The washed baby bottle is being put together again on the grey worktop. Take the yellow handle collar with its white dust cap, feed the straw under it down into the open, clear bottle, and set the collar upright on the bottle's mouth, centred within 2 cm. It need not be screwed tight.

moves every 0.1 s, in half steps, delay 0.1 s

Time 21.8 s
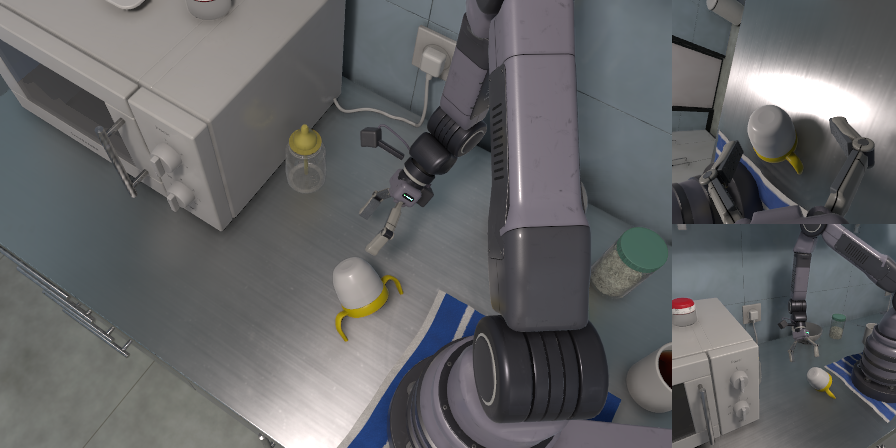C562 R515691348446570454496553585085

R514510471489496492500
R505504486
R502502494498500499500
hold
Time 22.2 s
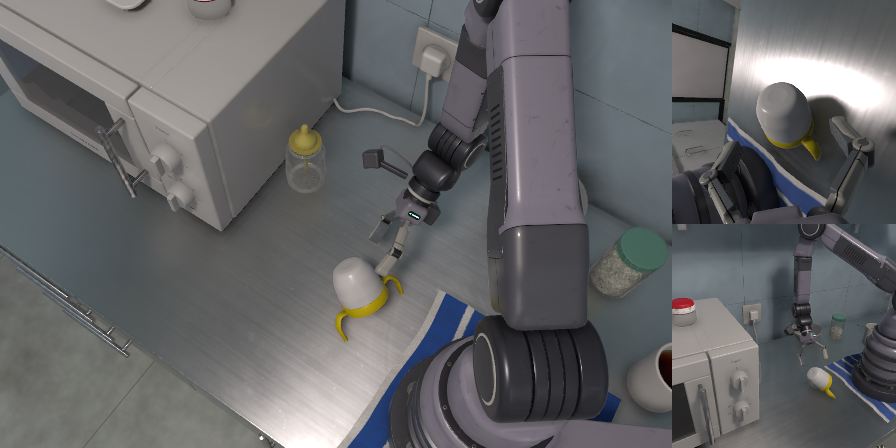C562 R518693342451570448497558581085

hold
hold
R492512494
R483526483498500499500
R473542470
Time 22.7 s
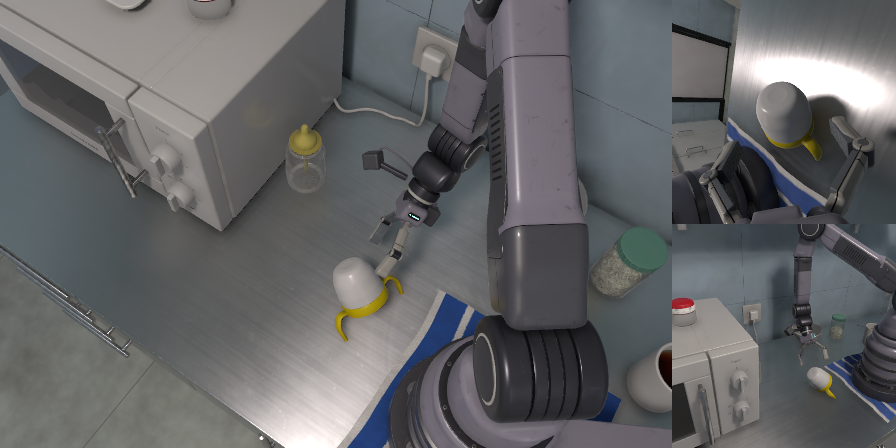C562 R518694342451570448497558581085

R466550465
R471542469
R481528479
R490514490
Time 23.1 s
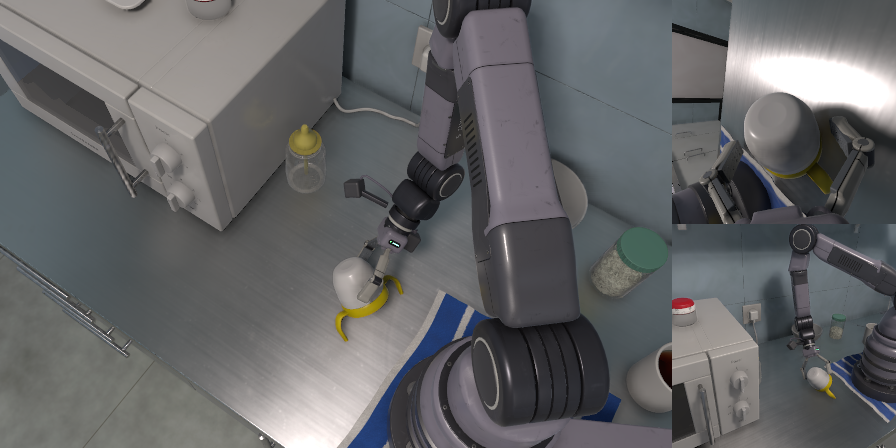C562 R512703336451570447497559581085

hold
hold
hold
R500500500500500500477
hold
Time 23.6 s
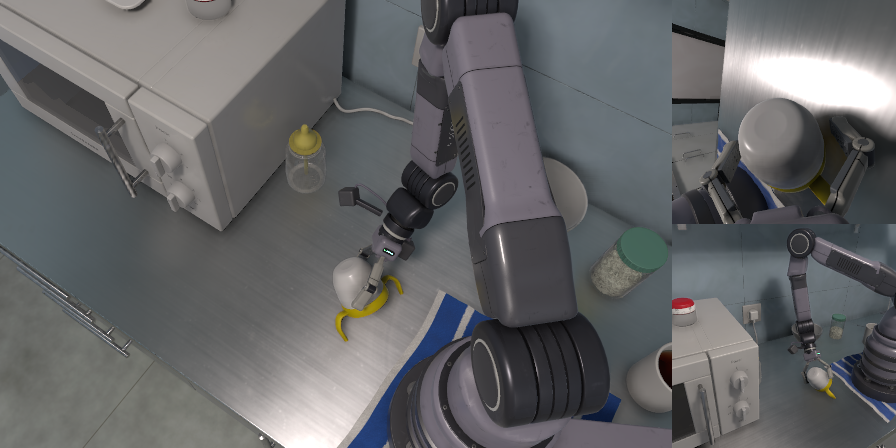C562 R510705334451570447497559581085

hold
hold
hold
hold
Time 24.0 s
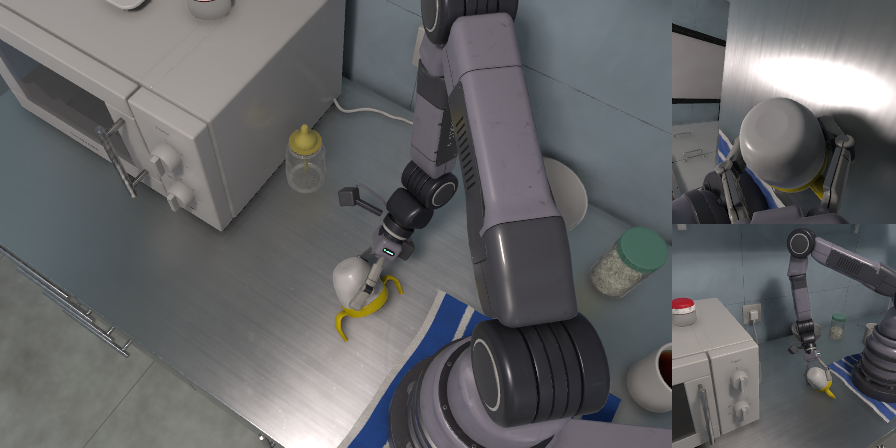C562 R510705334451569447497559580067

R500496500
R500484500500500500494
R497468508503500502500
R493454522508502506500
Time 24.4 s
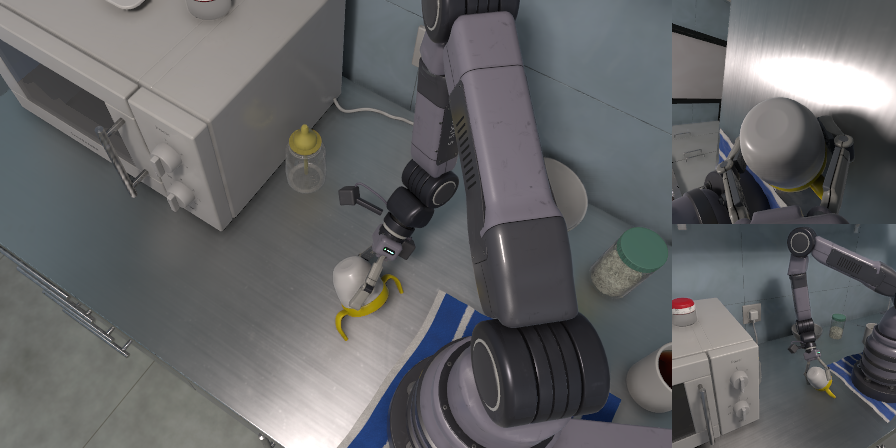C562 R510702334451570447497559581067

R485444544514502511500
R477438565521504518500
R472432581528506523500
R471430590529506524500
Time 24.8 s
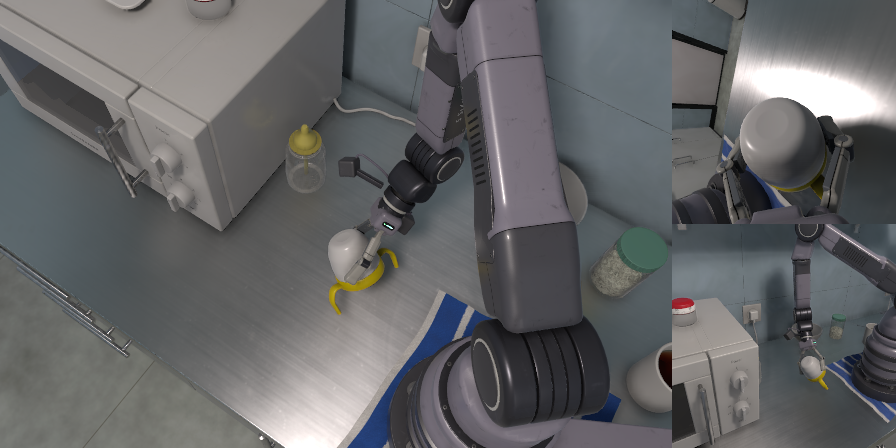C562 R507692342445570455494551586067

R468430593531506525500
R467432595531506525500
R467434595532508524500
R466438597532506524500
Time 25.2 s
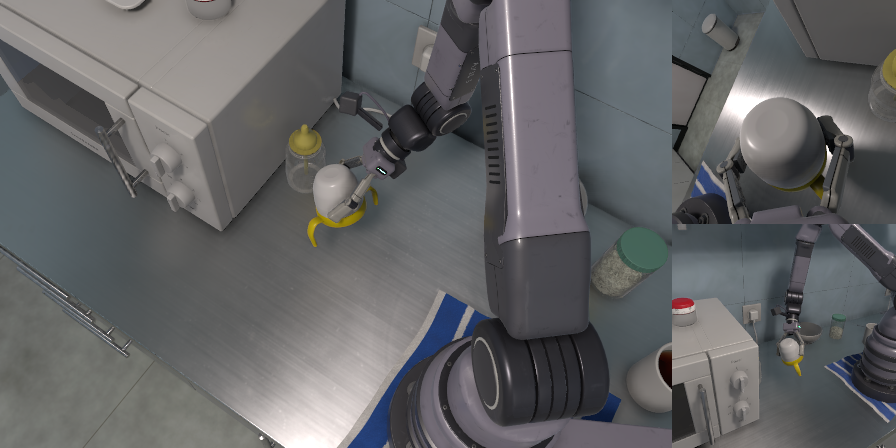C562 R501678361431567473491529595067

R464452595529506524500
R461472590526506522500
R463492574521506518500
R471506553513504512500
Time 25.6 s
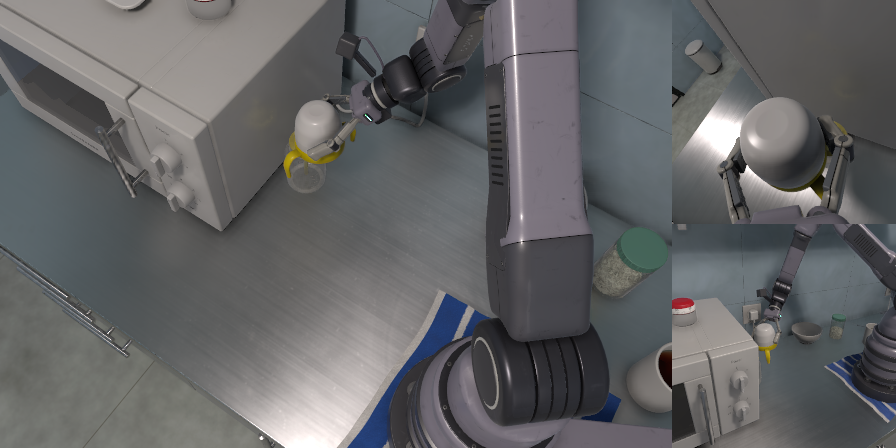C562 R492668383419558491493505600067

R481512533508504506500
R489510514
R496504505
hold
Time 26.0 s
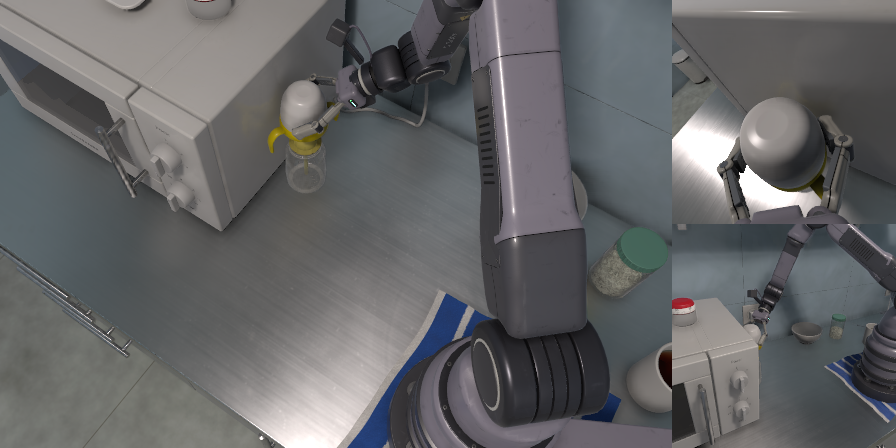C562 R488670389416555496495500600067

hold
hold
R500510500
R501522498
R501538498
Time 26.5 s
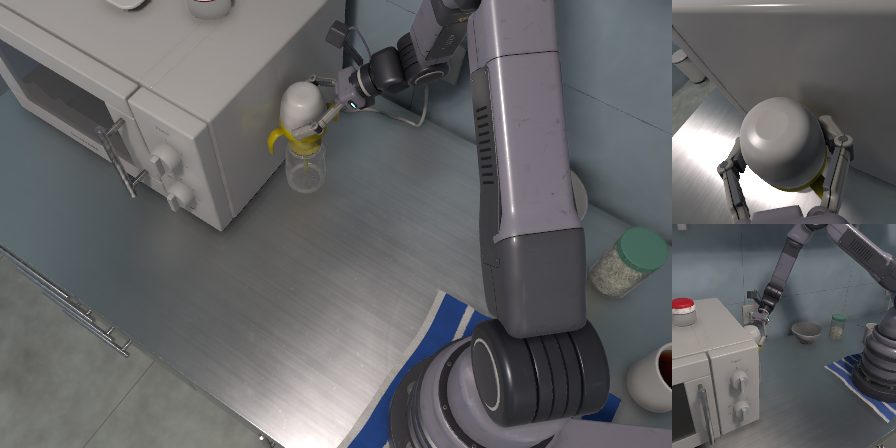C562 R488672389416555495495500600067

R501546498
R500542500
R500530500
R500516500
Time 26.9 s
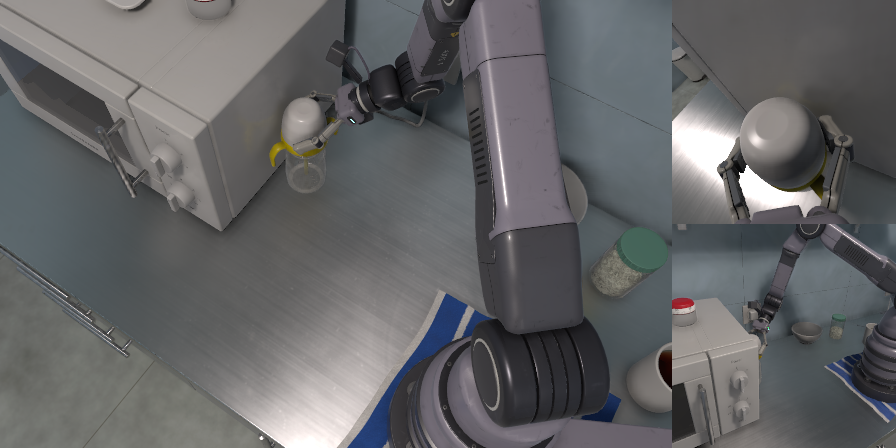C562 R488679389416555496495500600067

hold
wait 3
R502502501
R502506501
R502510501
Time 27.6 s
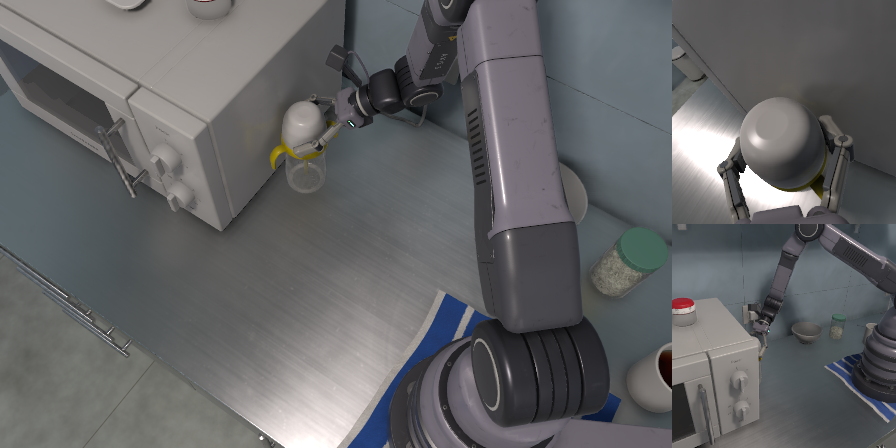C562 R489681389416555496495500600067

R500510500
R500512500
R500512500
R500512500
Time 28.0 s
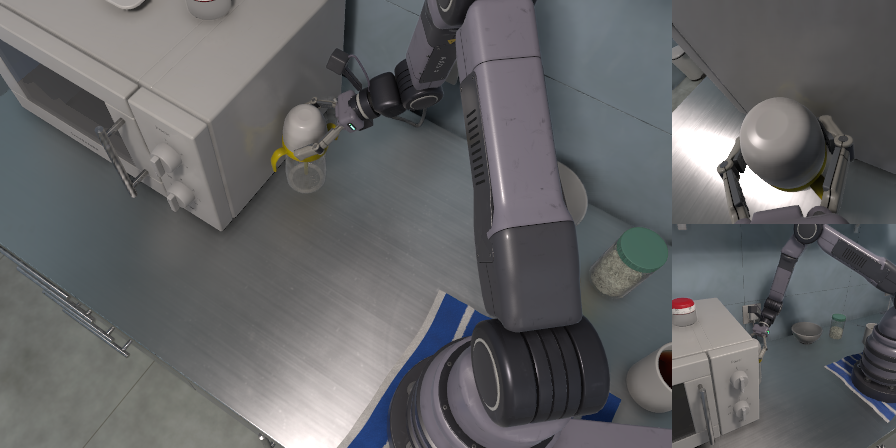C562 R489683389416555495495500600067

R500510500
R500506500
R500500500
hold
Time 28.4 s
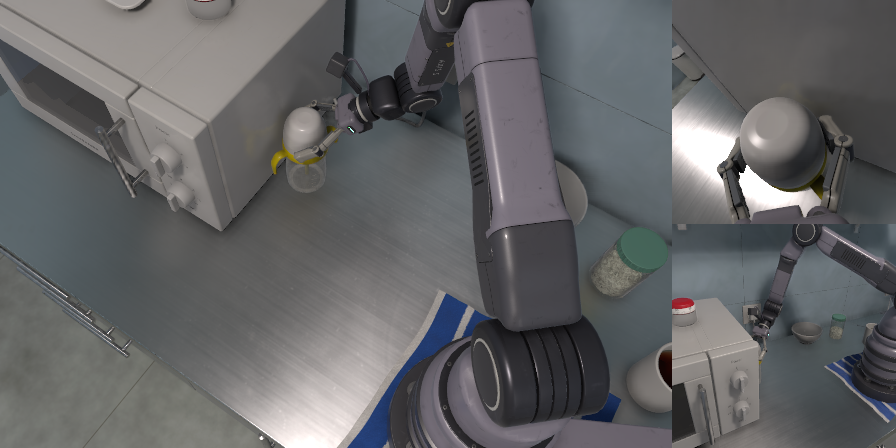C562 R489684389416555495495500600067

hold
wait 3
R500500500500500500525
hold
hold
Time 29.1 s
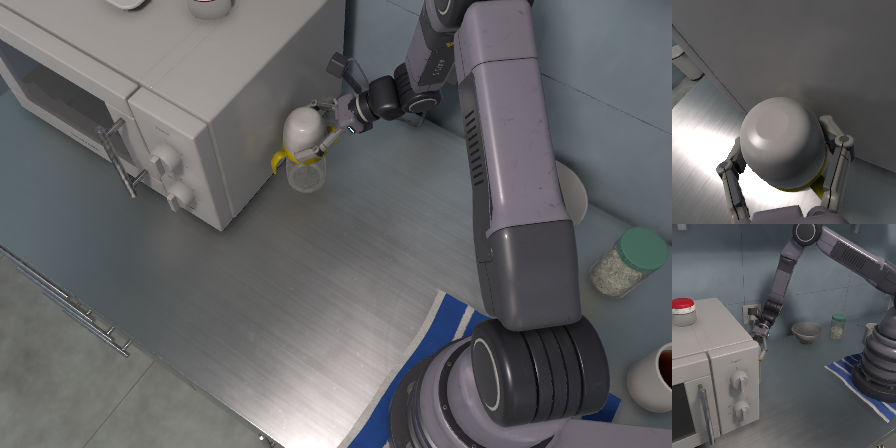C562 R489684389416555495495500600070

hold
hold
hold
R503498500
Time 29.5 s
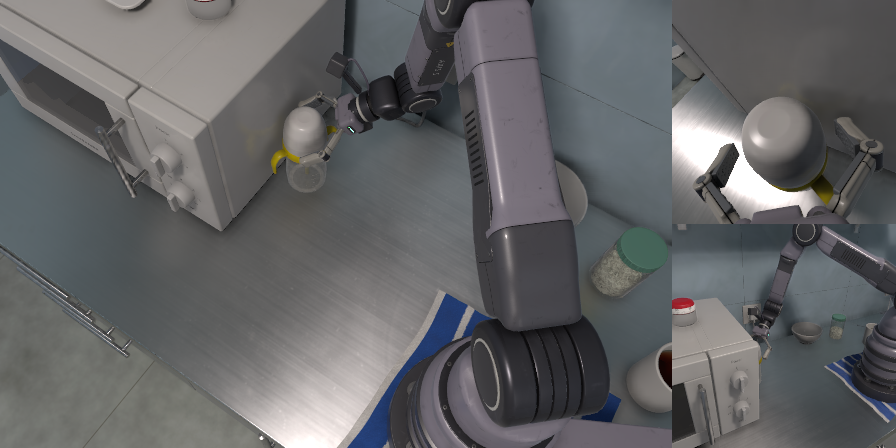C562 R489684389416555495495500600092

R513492499
R526478502
R543460502
R555444503
